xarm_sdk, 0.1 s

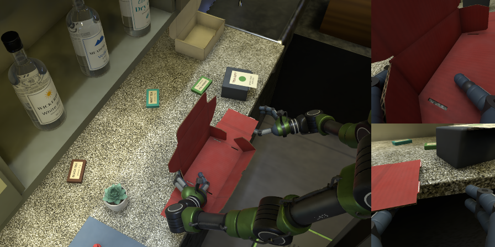R 429 -295 -6, 94 -11 -32, -10 -99 3, 98, tips 0 -58 146, 12 57 147, -12 57 147. L 550 79 28, 54 -77 -33, -83 -44 -33, 65, tips 0 41 146, 12 -40 147, -12 -40 146. Base. Camera 253 672 1287, 27 -51 -82, -88 -47 0
right.set_servo_cartesian([428.9, -294.9, -6.0, 174.1, -71.3, -0.1])
right.set_gripper_position(660)
right.move_thumb(0.0, -58.2, 145.7)
right.move_index(11.5, 56.8, 146.9)
right.move_middle(-11.5, 56.8, 147.0)
left.set_servo_cartesian([549.7, 79.2, 28.2, -134.9, -61.8, -103.7])
left.set_gripper_position(436)
left.move_thumb(0.0, 41.4, 145.9)
left.move_index(11.5, -40.3, 146.6)
left.move_middle(-11.5, -40.4, 146.2)
base.move(0.0, 0.0, 0.0)

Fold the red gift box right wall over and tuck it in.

right.set_servo_cartesian([432.6, -286.4, 23.1, 184.0, -67.8, -6.7])
right.set_gripper_position(612)
right.move_thumb(0.0, -52.2, 146.2)
right.move_index(11.5, 53.3, 147.5)
right.move_middle(-11.5, 53.3, 147.5)
left.set_servo_cartesian([547.7, 79.2, 19.7, -134.1, -60.3, -104.0])
left.set_gripper_position(485)
left.move_thumb(0.0, 50.4, 146.3)
left.move_index(11.5, -36.6, 146.5)
left.move_middle(-11.5, -40.5, 146.1)
base.move(0.0, -0.1, 0.0)
